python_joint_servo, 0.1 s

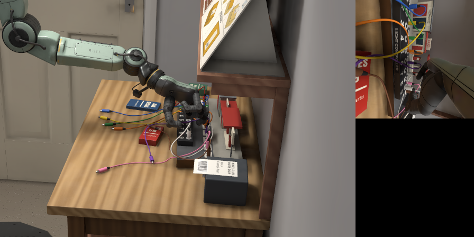R joints 4 6 77 -52 -36 -5, 648 -172 80, 17 -79 -59, 98 20 1, 25, tips 22 28 129, 22 91 129, 8 52 89, -13 48 80. Torso joints 794. Camera 402 -1720 866, 12 89 -44, 99 -11 5
arm.servo_j([0.064, 0.100, 1.351, -0.899, -0.633, -0.083])
arm.gripper.move(0.025)
arm.move_thumb(0.022, 0.028, 0.129)
arm.move_index(0.022, 0.091, 0.129)
arm.move_middle(0.008, 0.052, 0.089)
arm.move_ring(-0.013, 0.048, 0.080)
torso.move(0.794)

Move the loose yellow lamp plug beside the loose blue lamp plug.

arm.servo_j([0.026, 0.080, 1.428, -0.872, -0.699, -0.115])
arm.gripper.move(0.022)
arm.move_thumb(0.023, 0.028, 0.129)
arm.move_index(0.023, 0.085, 0.130)
arm.move_middle(0.008, 0.052, 0.090)
arm.move_ring(-0.013, 0.049, 0.079)
